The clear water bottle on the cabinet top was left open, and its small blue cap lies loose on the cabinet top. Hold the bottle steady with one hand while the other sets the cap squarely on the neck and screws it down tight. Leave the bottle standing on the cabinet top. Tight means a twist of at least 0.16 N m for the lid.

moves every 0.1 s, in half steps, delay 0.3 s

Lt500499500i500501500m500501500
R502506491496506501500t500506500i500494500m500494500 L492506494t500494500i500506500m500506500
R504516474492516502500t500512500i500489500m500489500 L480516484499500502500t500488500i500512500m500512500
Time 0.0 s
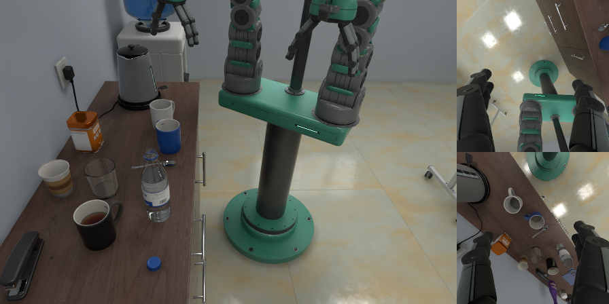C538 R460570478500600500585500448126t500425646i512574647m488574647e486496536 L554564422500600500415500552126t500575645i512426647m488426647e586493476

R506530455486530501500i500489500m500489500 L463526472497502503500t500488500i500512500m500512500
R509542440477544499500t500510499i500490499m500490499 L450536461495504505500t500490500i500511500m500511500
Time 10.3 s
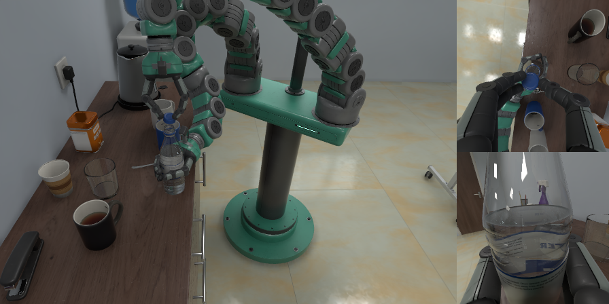C538 R461638402459500409409500541000t500490643i512506645m488506644e462588492 L465599416508596473401503483021t500518645i512482647m488477646e514531467

L495502497485500489500
L493504497480500484500
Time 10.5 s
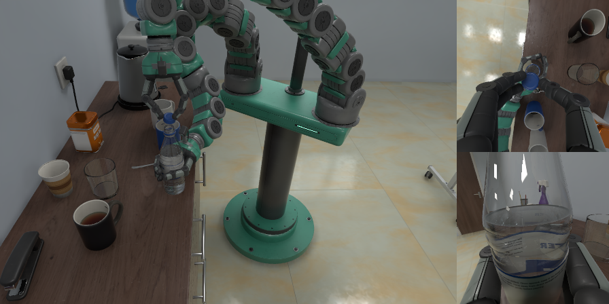C538 R461638402459500409409500541000t500490643i512506645m488506644e462588492 L465599416508596473401503483021t500518645i512482647m488477646e514531467

L495506497482500484500
L498508499485500489500
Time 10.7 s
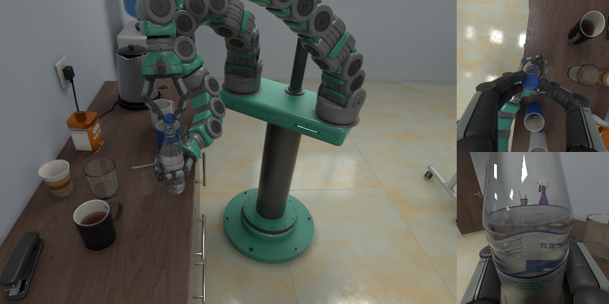C538 R461638402459500409409500541000t500490643i512506645m488506644e462588492 L464600416511594468402506483021t500518645i512482647m488477646e512532469

L499508496490500492500
hold
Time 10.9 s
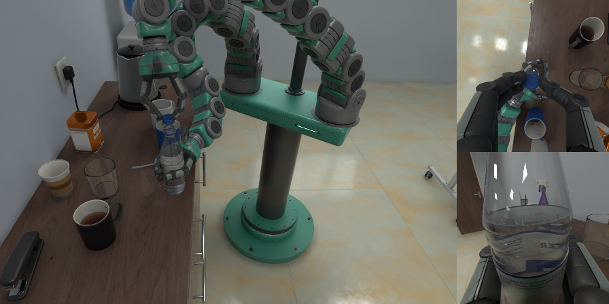C538 R461638402459500409409500541000t500490643i512506645m488506644e462588492 L464600416516591462402510483021t500518645i512482647m488477646e508535472

hold
hold
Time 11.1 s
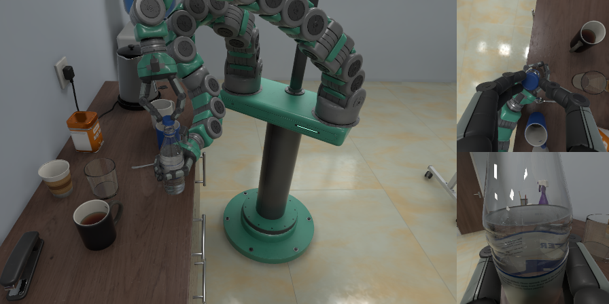C538 R461638402459500409409500541000t500490643i512506645m488506644e462588492 L464600415518589459402512482021t500518645i512482647m488477646e507536472

L501502496
L502504491
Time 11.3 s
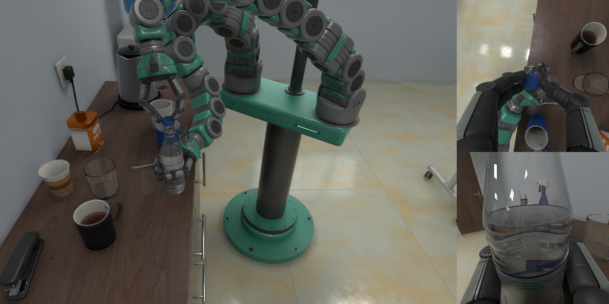C538 R461638402459500409409500541000t500490643i512506645m488506644e462588492 L464601415520589458402513482021t500518645i512482647m488477646e506538473

L502504489
L501504494
